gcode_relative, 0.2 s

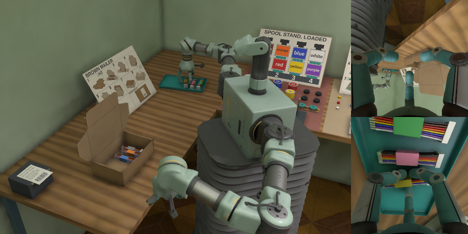R 64 -798 820, 0 0 -100, 81 58 0, 16, tips 0 -15 144, 10 2 144, -21 10 146. L 436 220 971, -1 -57 -82, 87 40 -29, 45, tips 0 31 133, 27 -15 132, -26 -15 133. Base. Camera 607 1079 1817, -20 -82 -54, -97 25 -1

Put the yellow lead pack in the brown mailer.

T1 G91 G1 X-0.4 Y0.0 Z9.3 A0.0 B0.0 C0.0 S1.5
T2 G91 G1 X0.0 Y0.0 Z0.0 A0.0 B0.0 C0.0 S45.1
